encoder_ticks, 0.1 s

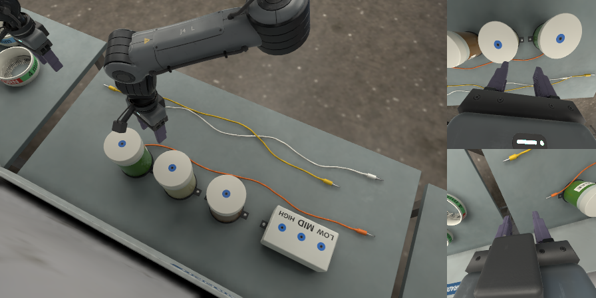R joints 86 67 -107 126 -71 -13 -17, 349 -299 290, 2 5 -100, 27 96 6, 46. L joints 86 23 -105 99 -71 -12 -40, 469 82 276, 11 -2 -99, -42 -91 -3, 53. Torso joints 632. Base. Camera 757 380 998, -37 -12 -92, -29 96 -1
3030,2810,835,3485,1239,1906,1853,46,3021,2309,856,3169,1235,1908,1589,53,632,0,0,2048

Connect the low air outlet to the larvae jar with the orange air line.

3025,2774,846,3463,1234,1919,1938,30,3024,2389,850,3221,1225,1859,1656,30,632,0,0,2048
